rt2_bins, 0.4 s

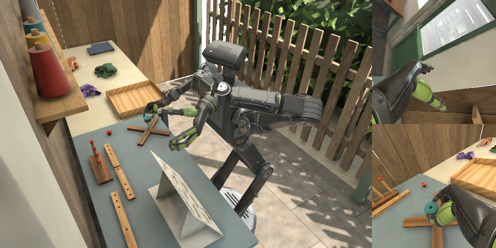R 289 -463 119, 66 35 -67, 49 -87 3, 21, tips 15 22 124, 15 71 125, 7 45 63, -11 43 56, -22 41 51. L 485 333 649, 97 -26 -2, -24 -91 32, 96, tips 15 12 123, 21 -106 124, 4 -106 125, -13 -107 122, -28 -104 102. Base. Camera 741 933 1151, -37 -71 -60, -88 48 -2

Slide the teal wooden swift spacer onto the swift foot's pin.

0 128 128 123 128 128 128 238 128 128 128 128 128 128 128 128 128 128 128 128 128 128 128 128 128 128 128 128 128 0 128 128 128 128 128 128 128 128 128 128 128 128 128 128 128 128 128 128
